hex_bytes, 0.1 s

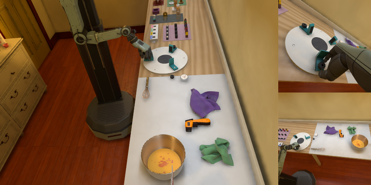R -89 1038 1454, 0 100 2, 90 1 -44, 22, tips 19 28 149, 19 85 151, 8 52 90, -14 49 79. Base. Camera 1074, -10 70 71, 99 14 0

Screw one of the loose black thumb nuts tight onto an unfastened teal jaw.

7FD80180B7FD7F88F6D30800800800800800800800800800800800800800800800
